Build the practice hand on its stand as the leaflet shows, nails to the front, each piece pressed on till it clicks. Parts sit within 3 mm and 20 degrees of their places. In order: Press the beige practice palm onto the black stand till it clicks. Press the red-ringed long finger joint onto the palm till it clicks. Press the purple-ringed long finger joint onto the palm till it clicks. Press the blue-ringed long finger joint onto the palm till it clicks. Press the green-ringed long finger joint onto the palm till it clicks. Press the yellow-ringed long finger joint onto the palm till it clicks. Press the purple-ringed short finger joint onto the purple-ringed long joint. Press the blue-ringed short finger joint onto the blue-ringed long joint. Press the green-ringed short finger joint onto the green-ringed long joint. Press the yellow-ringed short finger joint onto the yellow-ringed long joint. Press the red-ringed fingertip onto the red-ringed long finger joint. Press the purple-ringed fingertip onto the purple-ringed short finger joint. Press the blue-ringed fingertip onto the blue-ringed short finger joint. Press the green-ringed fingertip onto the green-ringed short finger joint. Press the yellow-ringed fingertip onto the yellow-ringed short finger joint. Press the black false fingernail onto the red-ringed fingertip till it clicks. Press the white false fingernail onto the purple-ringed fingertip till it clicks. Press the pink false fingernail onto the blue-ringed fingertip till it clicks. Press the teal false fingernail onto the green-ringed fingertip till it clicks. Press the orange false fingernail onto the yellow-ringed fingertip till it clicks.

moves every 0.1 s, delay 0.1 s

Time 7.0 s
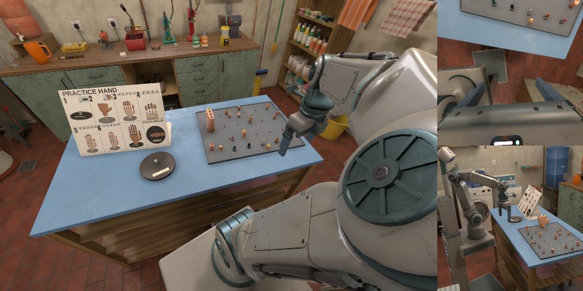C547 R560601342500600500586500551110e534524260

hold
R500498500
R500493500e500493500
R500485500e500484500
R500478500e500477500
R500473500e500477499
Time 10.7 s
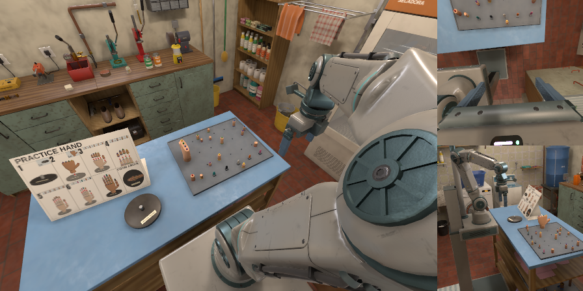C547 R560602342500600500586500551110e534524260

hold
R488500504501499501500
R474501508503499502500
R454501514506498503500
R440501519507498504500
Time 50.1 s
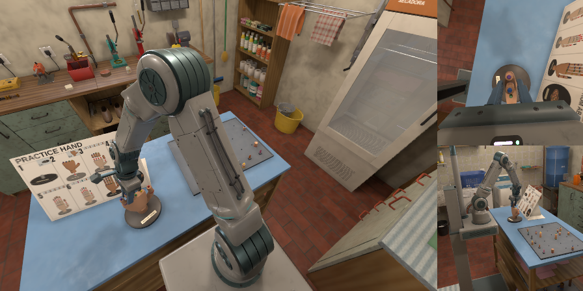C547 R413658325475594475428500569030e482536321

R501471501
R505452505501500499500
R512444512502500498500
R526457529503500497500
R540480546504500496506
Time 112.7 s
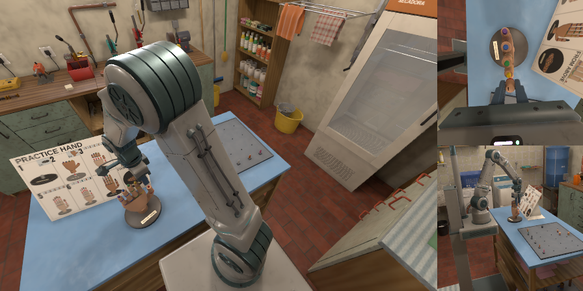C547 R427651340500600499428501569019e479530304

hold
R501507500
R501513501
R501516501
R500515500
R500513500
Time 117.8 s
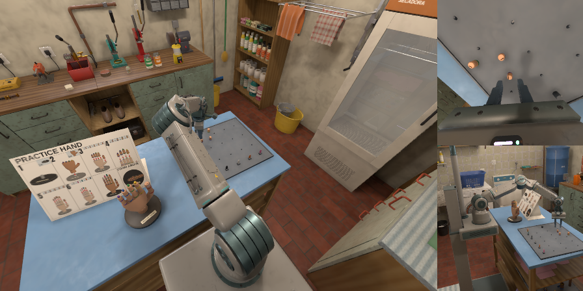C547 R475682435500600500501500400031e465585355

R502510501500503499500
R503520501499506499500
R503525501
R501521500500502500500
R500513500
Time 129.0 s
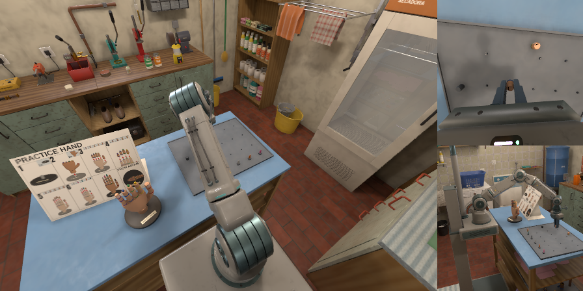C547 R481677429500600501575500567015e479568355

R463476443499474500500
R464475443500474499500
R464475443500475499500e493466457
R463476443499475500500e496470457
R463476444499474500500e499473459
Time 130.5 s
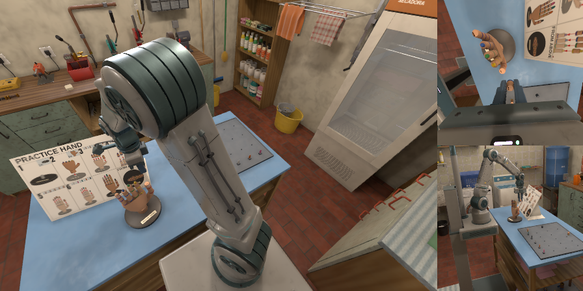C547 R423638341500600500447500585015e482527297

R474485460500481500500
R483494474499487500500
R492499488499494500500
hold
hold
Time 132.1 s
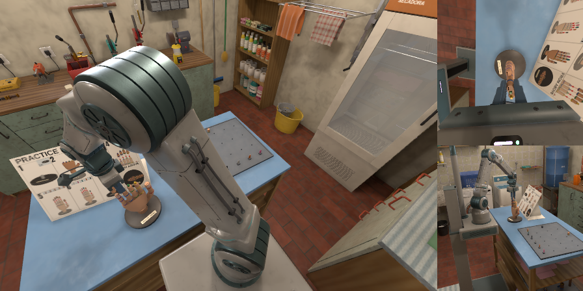C547 R413641326500600500428500569015e477529295

R500513500
hold
hold
R500504500
R500501500500499499512
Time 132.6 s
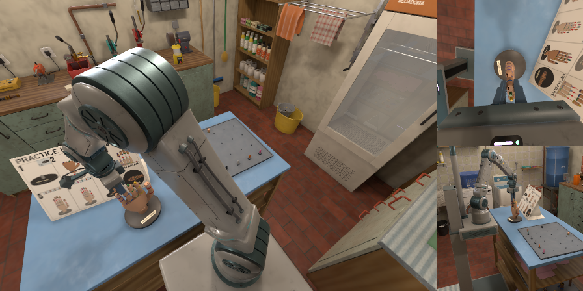C547 R413643326500600500428500569015e475529295

R500500500
R500500500500500500500
hold
R500497500
R500487500
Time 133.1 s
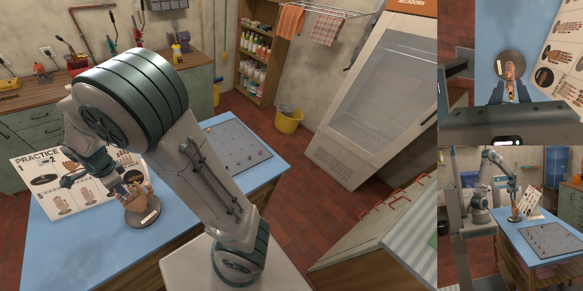C547 R413643326500600500428500569027e476529295

R502476502500503501500
R508472514500514501500
R516478529499527501506
R522495543499536502500
R527511550499540502500
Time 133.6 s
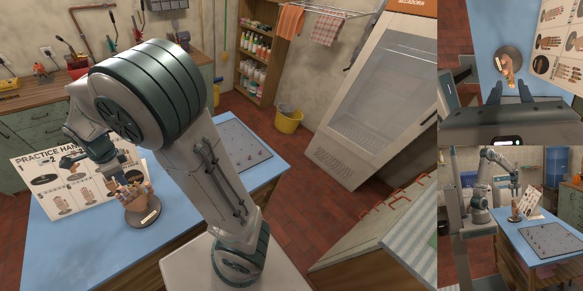C547 R417633333499600499447500585033e482527294

R530521555499541502500
R531524558499539502500
R531524559500538502500
R532524559501538501500e485514525
R532524559501538501500e484517527
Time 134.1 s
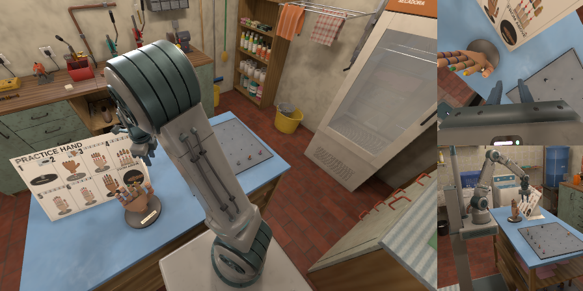C547 R432644361495600500514500599033e479530304

R531524560501537502500e485519530
R532523560501537502500
R532523560501538502500
R532523559502538501500
R532523560502538501500
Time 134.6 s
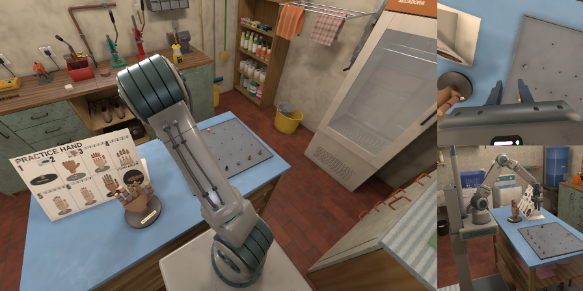C547 R449656391495600505572501569033e472540320

R532523560502537501500
R532523560502538501500
R532524559502538500500
R532523559502538500500
R533523560503537500500
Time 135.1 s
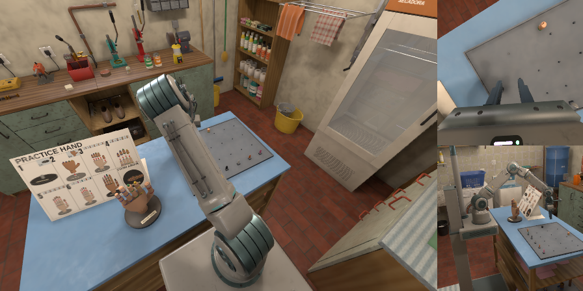C547 R465668421500600510600500509033e468558340

R533523560503537500500e503555538
R532523558503537500500
R529522555502535499500
R524518545502529499500
R518513532502521500500
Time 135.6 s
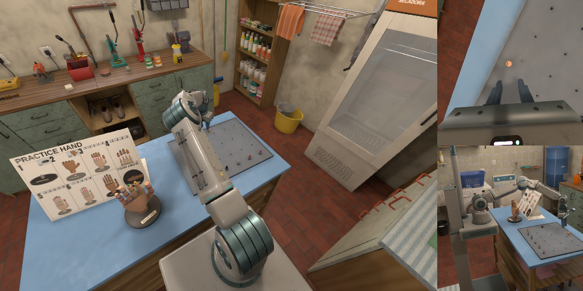C547 R482679450507599511586499448033e472586359

R509506517502511500500
hold
hold
hold
hold
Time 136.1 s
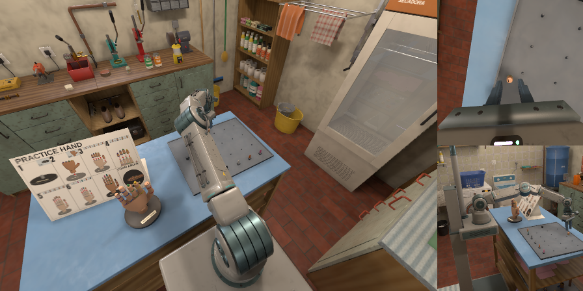C547 R485682456509599511578500437033e478597365

R499511501500497500500
R499521502499494500500
R500527502
R500521502
R500513500
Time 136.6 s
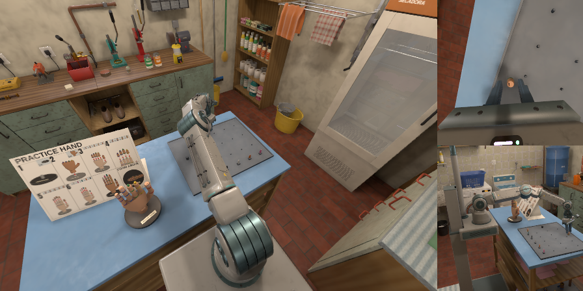C547 R485690457508599511581499441033e479602367

hold
hold
R500499500500500500467
hold
hold
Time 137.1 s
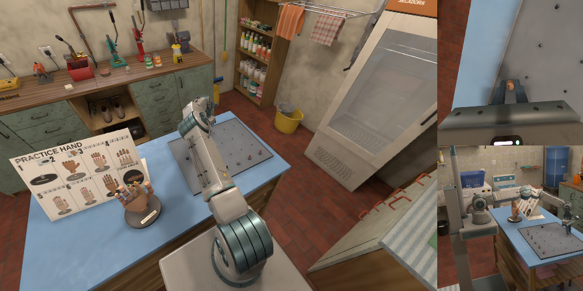C547 R485692457508599511581500441016e479604367

hold
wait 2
R500486500
R499472497500497500500
R492463485500486500500
R483465469500472500500
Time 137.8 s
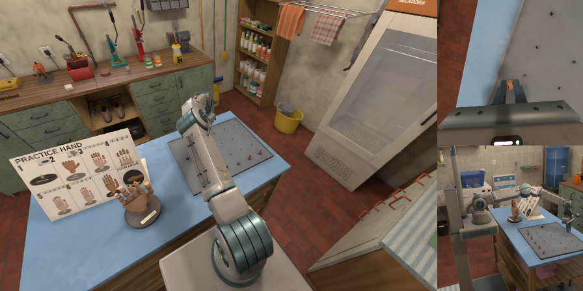C547 R485685456508599511583500444016e479600366

R473469452500463500500e474433463
R469472442500460500500e479433458
R467475437499459500500
R466475437499458500500
R466475437499458499500
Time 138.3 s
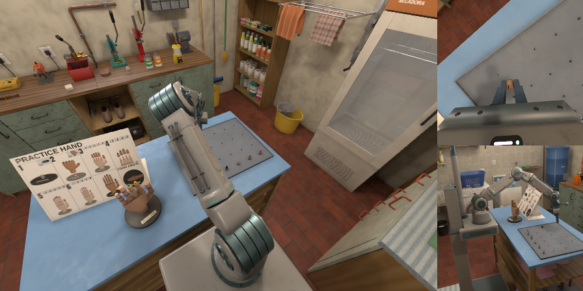C547 R469669427498599514599500513016e469562345

R466474437499458499500
R466474436499458500500
R467474437499458500500
R467474437500458500500
R466475436500458500500
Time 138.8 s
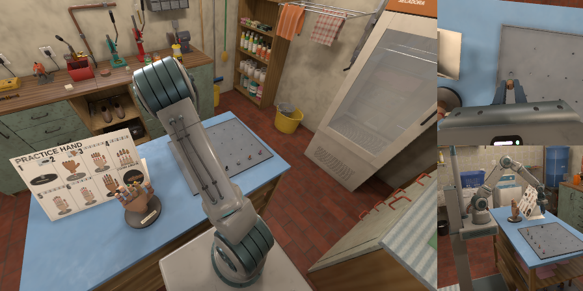C547 R453657399490599510570499571016e474544328

R467475436499458499500
R468474437499458499500e513478465
R468474437499458500500
R467474436500458500500
R467474437500459500500
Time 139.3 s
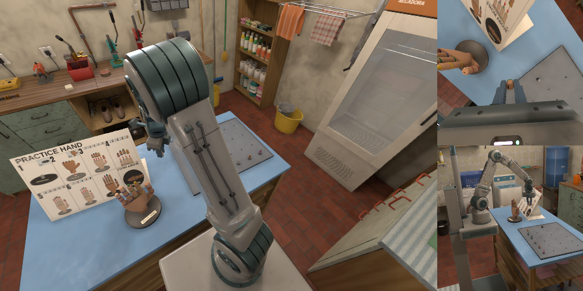C547 R436644367486599501504499600016e482531310

R468474437500459499500
R469474437499459499500
R470476440499461500500
R477484454499469500500
R485493470500479500500
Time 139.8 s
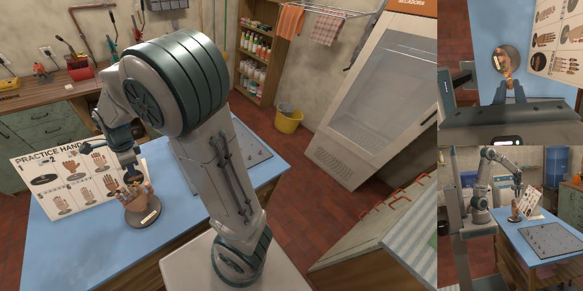C547 R421631335489599492438499579016e488525298

R492499486499489500500
R497500495
hold
hold
hold
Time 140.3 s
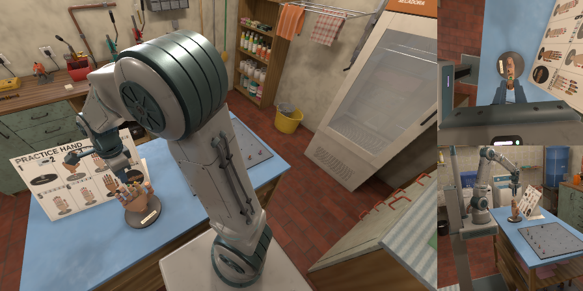C547 R418631330490599490428500569016e488525296

R500506501
R499513502
R499516501
R500515501
R500512500
R500510500
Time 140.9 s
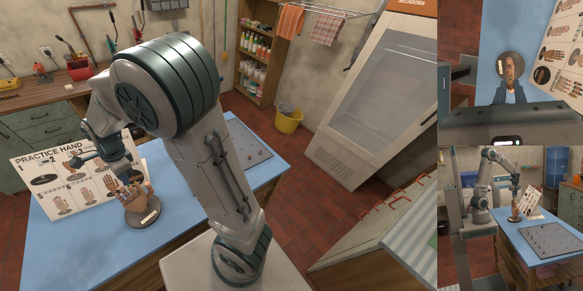C547 R418636330490599490428500569016e485526298

R500509500
R501510500
R501511500
R500512500
R500511500
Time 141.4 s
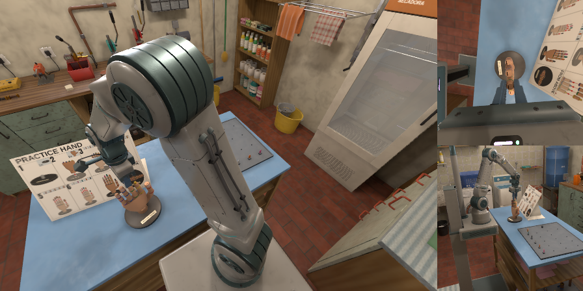C547 R417640330490599490428499569016e483527300

hold
hold
R500504500
R500500500500500499512
hold
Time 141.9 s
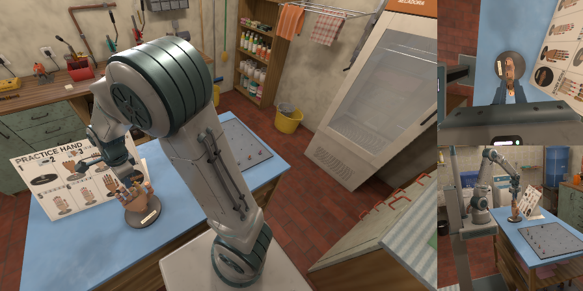C547 R417641330490599490428500569016e483527300

R500499501
hold
R500497500
R500487500
R503475501501498501500
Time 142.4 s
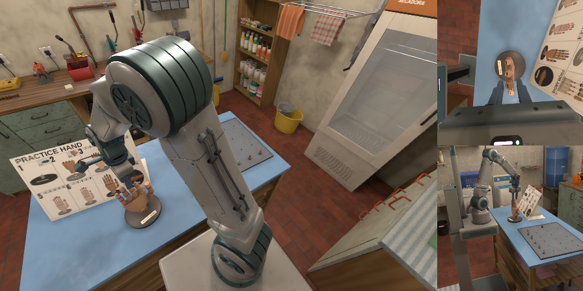C547 R418640330491599490428500569028e483527300

R517473510502491500500
R533483520502483498504
R543508529502480497500
R547532532503480497500
R547546532503482498500
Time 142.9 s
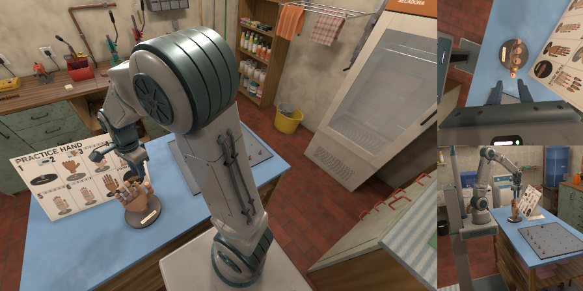C547 R430635339494599492414499551032e491525298

R547548531503484498500e492508523
R547548531503484499500e492510527
R547547531503484499500e493513532
R548547532503485499500
R548547532503485499500
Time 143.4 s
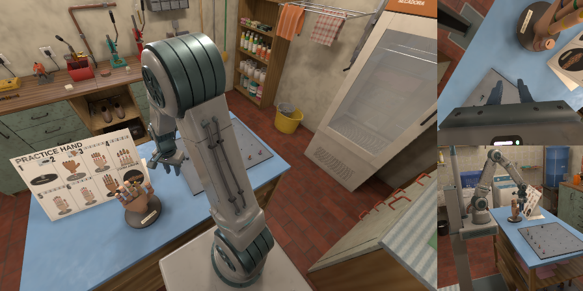C547 R455659354498600495403500525032e488529311

R547547531503485499500
R544545530503485499500
R536537525503488499500e515522540
R526526518503491500500e518517531
R514513509e512509516
